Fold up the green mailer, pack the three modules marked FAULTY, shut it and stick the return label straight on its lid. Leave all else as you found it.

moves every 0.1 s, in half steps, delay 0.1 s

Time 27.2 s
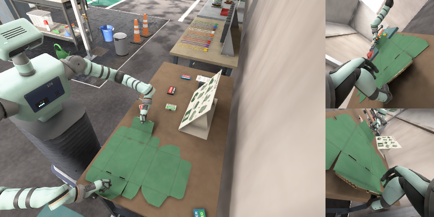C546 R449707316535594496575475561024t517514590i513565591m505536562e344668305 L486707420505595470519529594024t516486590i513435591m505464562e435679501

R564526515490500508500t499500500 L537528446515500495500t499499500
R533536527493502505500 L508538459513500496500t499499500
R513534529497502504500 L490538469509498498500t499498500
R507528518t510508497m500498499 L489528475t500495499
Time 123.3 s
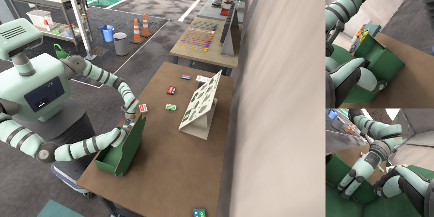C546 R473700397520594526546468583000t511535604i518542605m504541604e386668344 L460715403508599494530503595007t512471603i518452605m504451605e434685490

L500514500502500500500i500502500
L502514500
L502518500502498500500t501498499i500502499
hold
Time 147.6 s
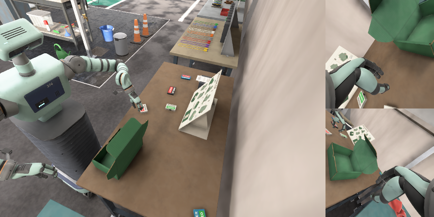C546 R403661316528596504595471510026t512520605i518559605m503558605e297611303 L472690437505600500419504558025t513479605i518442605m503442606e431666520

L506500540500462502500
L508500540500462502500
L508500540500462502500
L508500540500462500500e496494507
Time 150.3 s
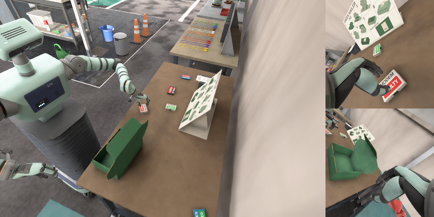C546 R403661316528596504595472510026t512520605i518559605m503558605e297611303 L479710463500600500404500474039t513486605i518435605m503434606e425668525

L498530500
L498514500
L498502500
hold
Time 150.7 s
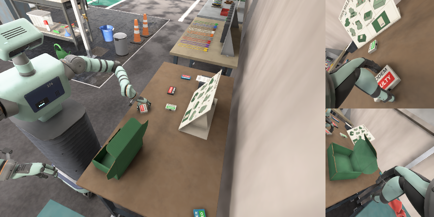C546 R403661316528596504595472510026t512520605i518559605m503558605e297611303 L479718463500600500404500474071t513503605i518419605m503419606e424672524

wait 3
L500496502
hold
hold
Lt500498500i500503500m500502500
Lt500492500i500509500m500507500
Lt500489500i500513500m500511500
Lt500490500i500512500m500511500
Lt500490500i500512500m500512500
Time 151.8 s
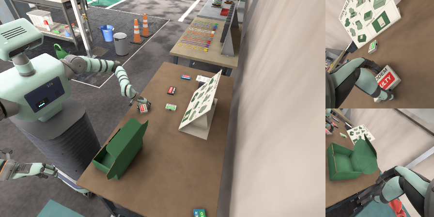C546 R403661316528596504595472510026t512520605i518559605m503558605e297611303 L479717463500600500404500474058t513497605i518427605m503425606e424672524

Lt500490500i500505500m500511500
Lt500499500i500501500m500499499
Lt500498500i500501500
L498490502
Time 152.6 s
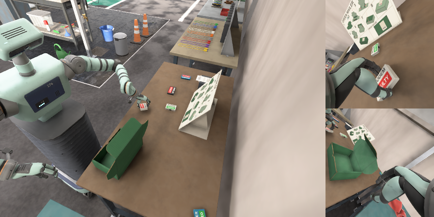C546 R403661316528596504595472510026t512520605i518559605m503558605e297611303 L479709462500600500403500475047t512493605i518433606m504432605e425668525

L478444424500522500500t501496500
L475460411500524502500
L474468407500524502500
L474470407500524500500
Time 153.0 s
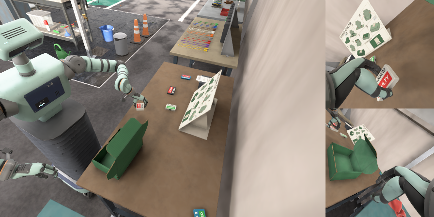C546 R403661316528596504595472510026t512520605i518559605m503558605e297611303 L475697446500600500400500491047t513493605i518433606m504432605e434667516

L474470407500524500500
L474472407498524500500
L472478405498524500500e525514415
L472484405500524502500e520516412
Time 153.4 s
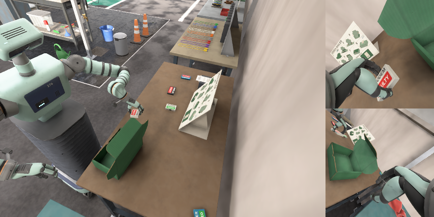C546 R403661316528596504595472510026t512520605i518559605m503558605e297611303 L470692425500600500400500510047t513493605i518433606m504432605e442669500

L472490405500524500500
L472494405498522500500
L472496405498522500500
L472498405498524500500
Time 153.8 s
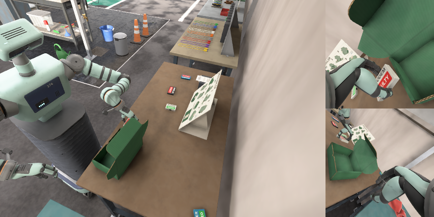C546 R403661316528596504595472510026t512520605i518559605m503558605e297611303 L464690403500600501404500527047t513493605i518433606m504432605e446671480

L474508407498524500500
L476524418498522502500
L484554446498514502500
L493580476
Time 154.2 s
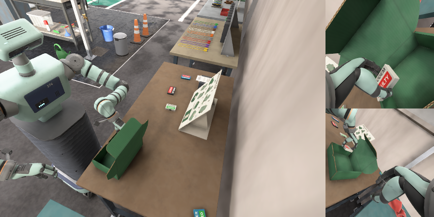C546 R403661316528596504595472510026t512520605i518559605m503558605e297611303 L458693383500600501410499544047t513493605i518433606m504432605e445673463

L497586495
L499578504
R499496504 L501560506
L501540504
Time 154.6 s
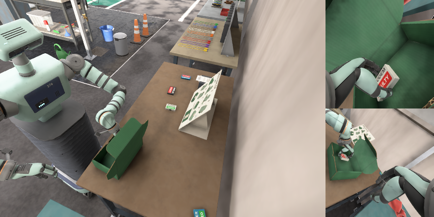C546 R403661316528596504595472510026t512520605i518559605m503558605e297611303 L457710379500600501411499546047t513493605i518433606m504432605e440680463

L499518504
L499504504
hold
hold
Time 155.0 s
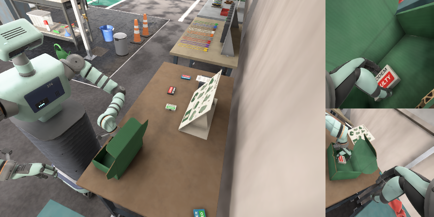C546 R403661316528596504595472510026t512520605i518559605m503558605e297611303 L457716379500600500411500546047t513493605i518433606m504432605e439682464

hold
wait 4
Lt500498500i500502500
Lt501500500i500501500m500501500
Lt500501500i500499500m500499500
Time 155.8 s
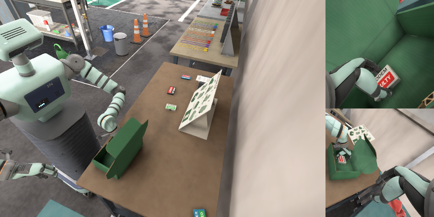C546 R403661316528596504595472510026t512520605i518559605m503558605e297611303 L457716379500600500411500545048t513493605i518433606m504432605e439682465

Lt500502500i500498500m500498500
Lt500502500i500497500m500497500
Lt500503500i500497500m500496500
Lt500507500i500490500m500491500
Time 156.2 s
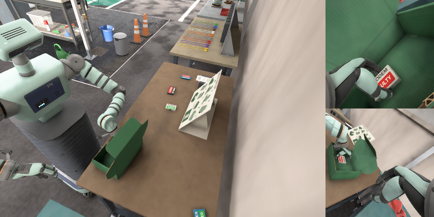C546 R403661316528596504595472510026t512520605i518559605m503558605e297611303 L457716379500600500411500545052t513495605i518431606m504430605e439682465

Lt500505500
hold
hold
L499476504
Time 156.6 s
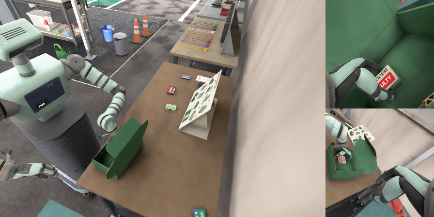C546 R403661316528596504595472510026t512520605i518559605m503558605e297611303 L457716379500600500411500545066t513500605i518422606m504422605e439682465

L499436504
L501408506
L506398511e526460493
L516408532502500498500
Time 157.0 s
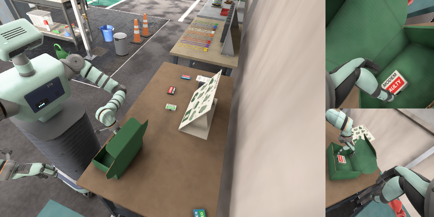C546 R403661316528596504595472510026t512520605i518559605m503558605e297611303 L458702380500600500411500545066t513500605i518421606m504422605e441679463

L533432562505498497500
L544454584507496497500
L549468593507496497500
L549472593507496497500
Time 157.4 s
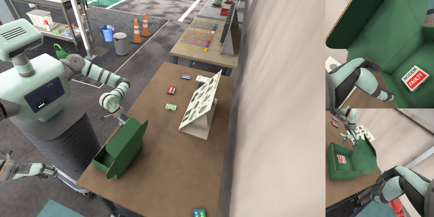C546 R403661316528596504595472510026t512520605i518559605m503558605e297611303 L465689394502600503410500544066t513500605i518421606m504422605e446671471

L549474593509496498500
L549474593509496498500
L551474594509496498500
L551474592507496497500
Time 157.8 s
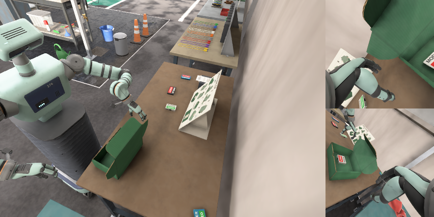C546 R403661316528596504595472510026t512520605i518559605m503558605e297611303 L477683415504600509409500542066t513500605i518421606m504422605e447666489

L549474591507496497500e485482562
L549474593509496498500e482482558
L549476593509498498500e483480556
L549482593509496496500
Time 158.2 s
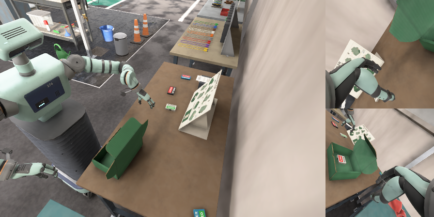C546 R403661316528596504595472510026t512520605i518559605m503558605e297611303 L488678435505599514408499539066t513500605i518421606m504422605e444661504

L549490593507496495500
L551498594507496497500
L549510593507496497500
L549516591507496495500e476508530
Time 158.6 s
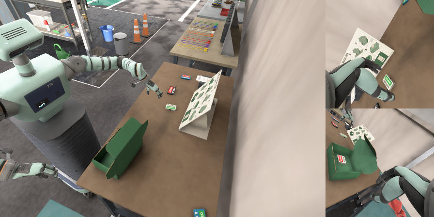C546 R403661316528596504595472510026t512520605i518559605m503558605e297611303 L500677456506598519407499537066t513500605i518421606m504422605e439657516

L549520591509496496500
L547522591509496496500
L549522591509496496500
L549520591507496497500
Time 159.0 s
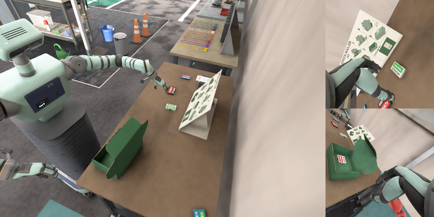C546 R403661316528596504595472510026t512520605i518559605m503558605e297611303 L511682477508596525406499534066t513500605i518421606m504422605e433657522

L547520591507496497500
L547522591507496495500
L547522589509498496500
L547524589509496496500
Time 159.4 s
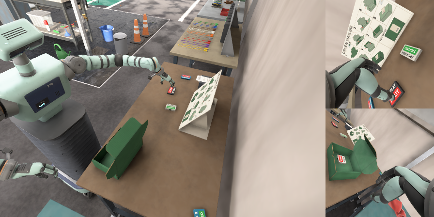C546 R403661316528596504595472510026t512520605i518559605m503558605e297611303 L522687497509595530405499532066t513500605i518421606m504422605e431658525

L548528587507496495500
L539540569507498497500
L524556544505498497500
L511552518
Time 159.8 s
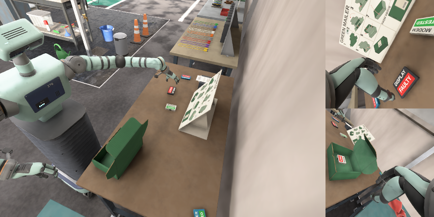C546 R403661316528596504595472510026t512520605i518559605m503558605e297611303 L532696515510593535405499530066t513500605i518421606m504422605e434659522

L501524504
hold
L496496497
hold
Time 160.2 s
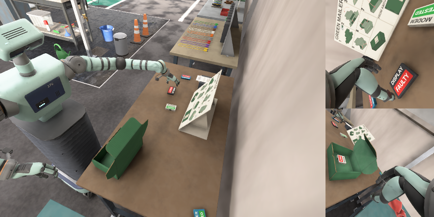C546 R403661316528596504595472510026t512520605i518559605m503558605e297611303 L533701516511593535405500530066t513500605i518421606m504422605e434662520

hold
hold
L496496497
hold
hold
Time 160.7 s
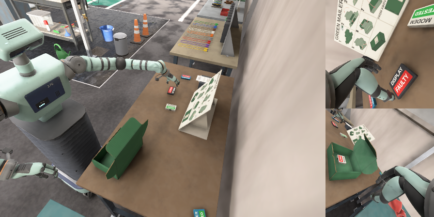C546 R403661316528596504595472510026t512520605i518559605m503558605e297611303 L533701516511593535404500530066t513500605i518421606m504422605e434662520

hold
L498522498t500506500i499494500m500493500
L499548496
L498556498500498500500m500495500
L498552500
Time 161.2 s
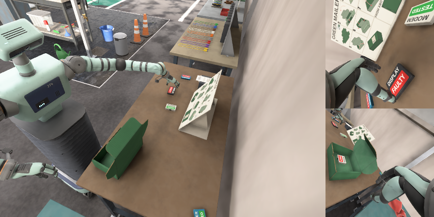C546 R403661316528596504595472510026t512520605i518559605m503558605e297611303 L533707515511593535404500530076t513505605i518416606m504417605e434664519

L498540498
L498528500
L496514499
hold
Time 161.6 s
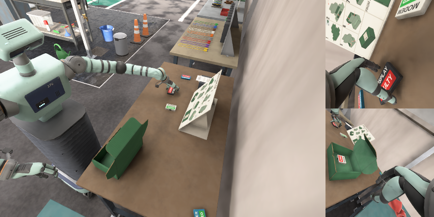C546 R403661316528596504595472510026t512520605i518559605m503558605e297611303 L533717515511593535404500529078t513506605i517415606m504415605e434668516

L498496500
hold
Lt500498500m500502500
Lt500492500i500506500m500508500
Lt500489500i500509500m500512500
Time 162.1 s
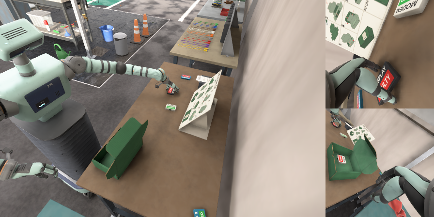C546 R403661316528596504595472510026t512520605i518559605m503558605e297611303 L533717515511593536404500529076t513505605i517416606m504416605e434668516

Lt499490500i500509499m500512500
Lt499490500i501508499m500512500
Lt500490500i500510500m500510500
Lt500500499i501500500m500500499
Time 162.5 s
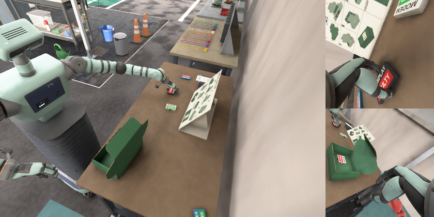C546 R403661316528596504595472510026t512520605i518559605m503558605e297611303 L533717515511593536404500529052t513494605i518428605m504430606e434668516

Lt500498500i500499500m500500499
L498490500t500497500i500498500
L496456499500502500500t500495500i500502500m500503500
L493422493500504500500
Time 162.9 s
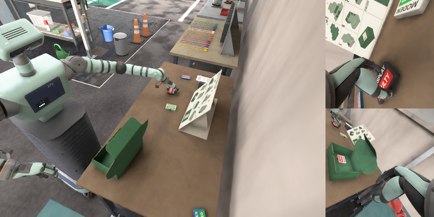C546 R403661316528596504595472510026t512520605i518559605m503558605e297611303 L533716515511593536404500529053t513494605i518427605m503429605e434668516

L478420467500510500500
L461436439500516500500t499497500
L451456419500518500500
L449474410500518500500
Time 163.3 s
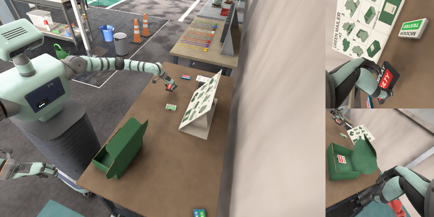C546 R403661317528596504595472510026t512520605i518559605m503558605e297611303 L527701506514593535407500538052t513493605i518428605m503429605e431663522

L447482408500518500500
L446484405498518502500
L445484407498518502500
L445482407498518500500
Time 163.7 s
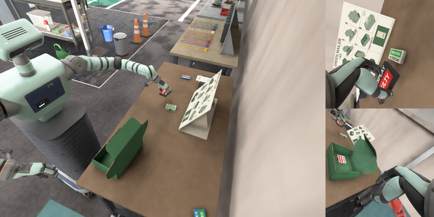C546 R403661316528596504595472510026t512520605i518559605m503558605e297611303 L516697485519593533413500550052t513494605i518429605m503429605e428664525

L446482405500518500500e508514481
L446484405500518502500
L446484405498518502500
L446482405498518502500
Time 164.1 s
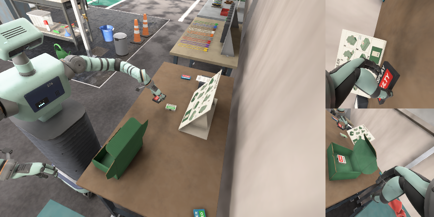C546 R403661316528596504595472510026t512520605i518559605m503558605e297611303 L505694465523592530421500561052t513494605i518429605m503429605e430666522

L447480408500518502500
L447482408500518500500
L445484407498518500500
L445486407498518502500
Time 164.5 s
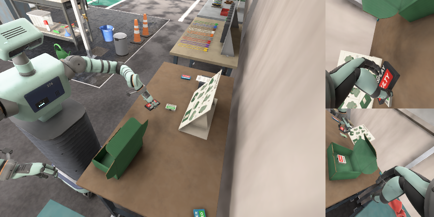C546 R403661316528596504595472510026t512520605i518559605m503558605e297611303 L493691444527592527430500571052t513494605i518429605m503429605e434668515

L447492408500520502500
L447494408500520500500e522524433
L447496410498518500500
L447496410498518500500
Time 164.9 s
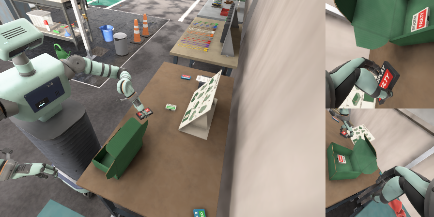C546 R403661316528596504595472510026t512520605i518559605m503558605e297611303 L482690423530592523441500580052t513494605i518429605m503429605e440672502

L447496408500518502500
L447496408500518502500
L447496410498518500500
L446498412498518500500
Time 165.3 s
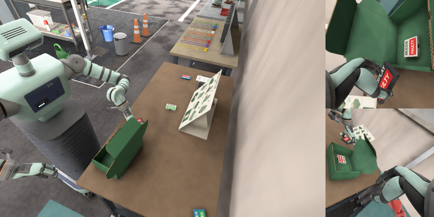C546 R403661316528596504595472510026t512520605i518559605m503558605e297611303 L470690402533593519452499588052t513494605i518429605m503429605e443675485

L447498410498518500500
L447496410498518500500
L447496410500518500500
L447498410500518502500
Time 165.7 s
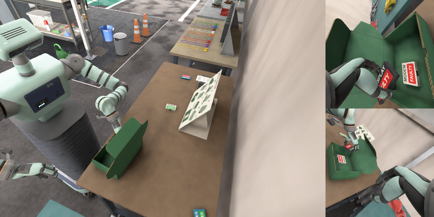C546 R403661316528596504595472510026t512520605i518559605m503558605e297611303 L459690381536592514464500593052t513494605i518429605m503429605e443676467

L446502412498518502500
L451512419498518500500
L465546442498512500500
L480578469498506500500
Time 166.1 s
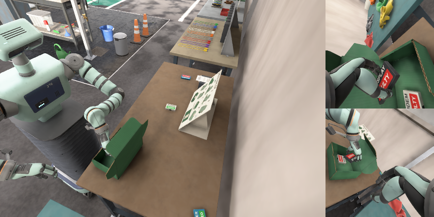C546 R403661316528596504595472510026t512520605i518559605m503558605e297611303 L448693362537593510477499597052t513494605i518429605m503429605e440674450

L492588490
L500582502
L501566504
L499546504
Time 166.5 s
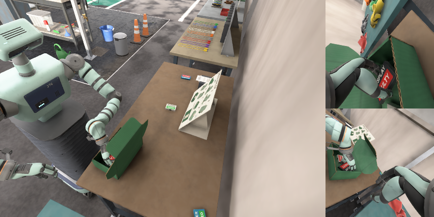C546 R403661316528596504595472510026t512520605i518559605m503558605e297611303 L446712359537592509478499598052t513494605i518429605m503429605e435681450

L499520504
L499504504
hold
hold
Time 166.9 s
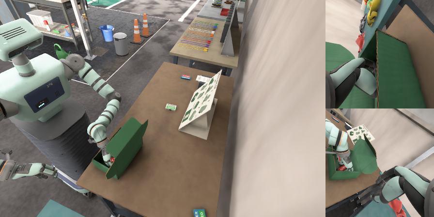C546 R403661316528596504595472510026t512520605i518559605m503558605e297611303 L446716359537593508478500598052t513494605i518429605m503429605e433684451

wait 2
L501496504
hold
L499496504
hold
